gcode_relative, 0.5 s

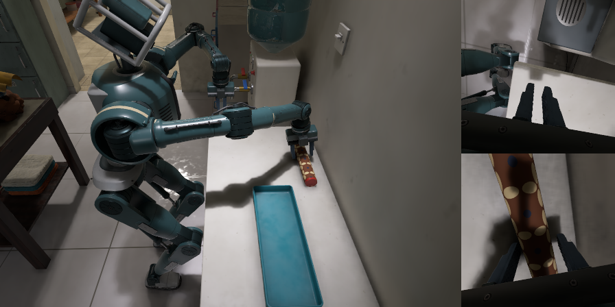R 632 -9 30, 21 -1 -98, 98 -2 21, 59. L 312 219 105, 1 0 -100, 100 -1 1, 15. Base. Camera 312 -829 752, 3 75 -66, 100 -4 0

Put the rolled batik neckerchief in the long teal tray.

T1 G91 G1 X-3.7 Y0.9 Z13.0 A0.0 B0.0 C0.0 S40.5
